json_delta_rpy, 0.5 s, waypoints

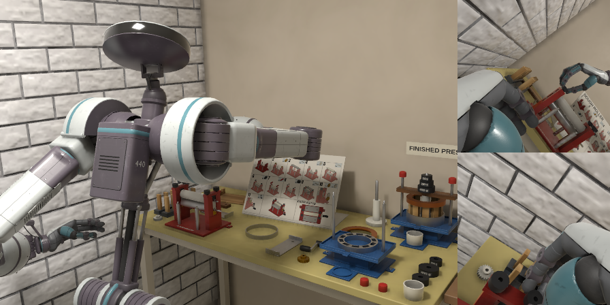R 549 259 181, 0 4 -100, 18 98 4, 16, tips 21 39 153, 34 74 154, 9 77 154. L 135 369 82, 46 -89 -4, -89 -46 -3, 60, tips 21 -18 153, 30 -98 155, 6 -98 154. Base. Camera -933 -864 675, 84 50 -20, 51 -86 -5

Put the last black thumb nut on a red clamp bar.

{"right": {"position": {"x": 0.0, "y": 0.0, "z": -0.1}, "grip": 0.25, "thumb": {"thumb_x": -0.2, "thumb_y": -6.5, "thumb_z": 0.3}, "index": {"index_x": 0.1, "index_y": 6.9, "index_z": 0.2}, "middle": {"middle_x": 0.0, "middle_y": 6.2, "middle_z": 0.3}}, "left": {"position": {"x": 0.0, "y": 0.1, "z": -0.2}, "thumb": {"thumb_x": 0.1, "thumb_y": -0.3, "thumb_z": 0.0}, "index": {"index_x": 0.0, "index_y": -0.2, "index_z": 0.0}, "middle": {"middle_x": 0.0, "middle_y": 0.1, "middle_z": 0.0}}, "base": {"forward": 0.1, "left": 0.0, "turn_left": 0.0}}
